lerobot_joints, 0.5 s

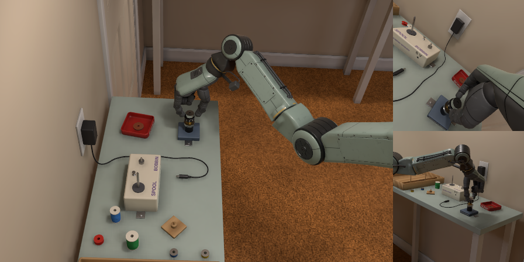R joints 27 43 68 30 -88 -52, 745 -214 93, 0 -1 -100, 87 49 0, 16, tips 19 31 149, 20 80 150, 8 52 89, -14 48 80. Torso joints 597. Camera 303 714 1051, 29 -64 -71, -89 -45 5
{"j1.pos": 27.0, "j2.pos": 42.8, "j3.pos": 67.6, "j4.pos": 29.7, "j5.pos": -88.0, "j6.pos": -51.8, "grip.pos": 14, "thumb_x.pos": 18.8, "thumb_y.pos": 31.4, "thumb_z.pos": 148.5, "index_x.pos": 20.2, "index_y.pos": 80.5, "index_z.pos": 150.3, "middle_x.pos": 8.4, "middle_y.pos": 52.3, "middle_z.pos": 89.2, "ring_x.pos": -13.6, "ring_y.pos": 48.3, "ring_z.pos": 79.7, "t1.pos": 597.1}

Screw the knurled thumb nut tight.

{"j1.pos": 27.7, "j2.pos": 45.4, "j3.pos": 62.6, "j4.pos": 32.9, "j5.pos": -89.9, "j6.pos": -59.1, "grip.pos": 8, "thumb_x.pos": 19.6, "thumb_y.pos": 36.1, "thumb_z.pos": 148.2, "index_x.pos": 21.3, "index_y.pos": 72.4, "index_z.pos": 149.2, "middle_x.pos": 8.4, "middle_y.pos": 52.4, "middle_z.pos": 89.4, "ring_x.pos": -13.6, "ring_y.pos": 48.3, "ring_z.pos": 79.8, "t1.pos": 597.0}
